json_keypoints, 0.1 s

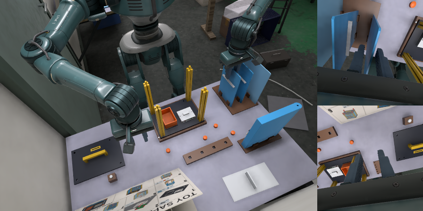R 560 -220 224, 0 0 -100, -6 -100 0, 32. L 410 223 182, -1 4 -100, 0 -100 -4, 24. Base. Camera 843 -202 768, -57 13 -81, 35 93 -10
{"right": {"points": [559.7, -220.5, 344.1, 561.7, -194.6, 224.1, 558.6, -246.1, 224.0]}, "left": {"points": [410.3, 218.9, 301.8, 409.7, 201.5, 181.1, 409.5, 245.0, 182.7]}, "base": [0.0, 0.0, 0.000]}

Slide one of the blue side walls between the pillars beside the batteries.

{"right": {"points": [559.7, -220.6, 344.0, 561.6, -194.7, 224.1, 558.5, -246.1, 224.0]}, "left": {"points": [410.2, 219.1, 290.6, 409.8, 201.7, 169.9, 409.6, 245.1, 171.5]}}
